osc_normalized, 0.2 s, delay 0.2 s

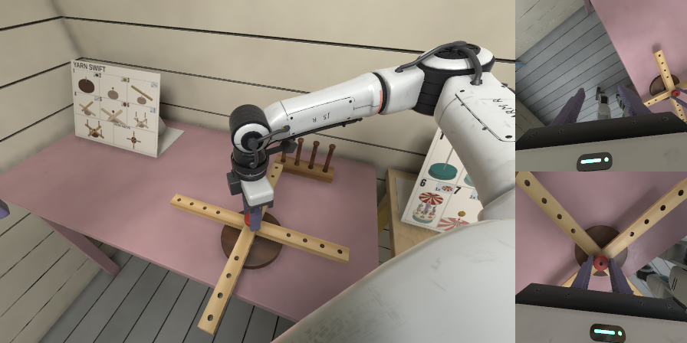R 406 -176 921, 0 0 -100, -98 18 0, 37. L 450 220 1140, 0 0 -100, 29 -96 0, 80. Base. Head -30 45. Camera 141 -40 1380, 61 -35 -71, -50 -87 0

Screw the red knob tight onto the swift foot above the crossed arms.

[0.000, 0.000, 0.000, 0.000, 0.000, 0.000, 0.21, 0.000, 0.000, 0.000, 0.000, 0.000, 0.000, -0.24, 0.000, 0.000, 0.000, 0.000, 0.000]
